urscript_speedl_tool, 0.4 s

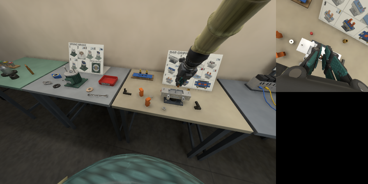R 275 360 504, 3 93 36, 100 0 -8, 12. Base. Camera 532, 0 67 74, 100 0 0

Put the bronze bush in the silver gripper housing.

speedl(in_tool([-0.001, -0.002, 0.018, -0.01, 0.01, 0.01]), a=5)
rq_move(255)
set_base([0.000, 0.000, 0.000])
